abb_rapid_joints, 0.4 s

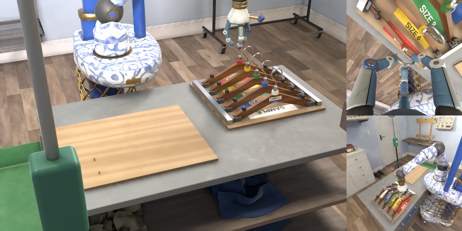R joints -91 37 -29 91 20 58 131, 227 478 175, 0 0 -100, 26 -97 0, 33, tips 0 -23 146, 23 12 147, -21 12 147. Torso joints 480. Base. Camera 1873 -360 921, -82 28 -51, 33 94 -2
MoveAbsJ [-90.6,36.8,-28.5,90.5,20.1,57.7,131.0], vmax, fine, tool0;
g_MoveTo 32.9;
Set_thumb [0.0,-23.3,146.5];
Set_index [23.0,11.8,146.9];
Set_middle [-20.8,12.3,146.9];
Set_torso [480.2];
Set_base [0.0,0.0,0.0];

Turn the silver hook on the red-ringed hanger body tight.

MoveAbsJ [-92.8,38.1,-32.0,89.7,23.0,59.0,146.2], vmax, fine, tool0;
g_MoveTo 31.5;
Set_thumb [0.0,-23.8,146.6];
Set_index [18.9,12.4,146.1];
Set_middle [-21.3,12.4,146.7];
Set_base [-0.1,0.1,0.0];
